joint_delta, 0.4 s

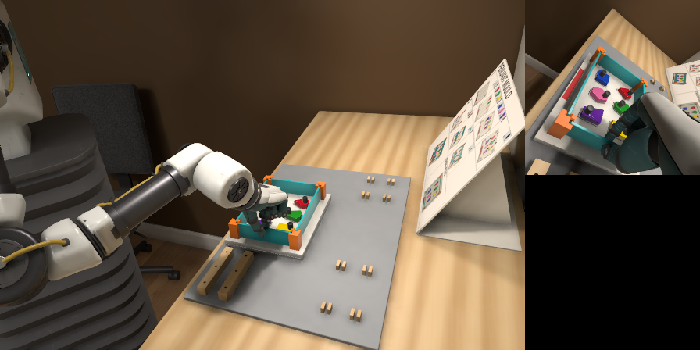R joints -10 42 116 55 -59 -19, 401 -313 62, 7 5 -100, 83 55 8, 0, tips 15 39 124, 16 56 126, 7 45 62, -10 42 56, -22 42 51. Torso joints 440. Base. Camera 146 -923 559, 35 80 -49, 89 -45 -10

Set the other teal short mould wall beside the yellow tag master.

R500499500499500500505t500494500i499506499m500499507r500498506l500498504 B500500500
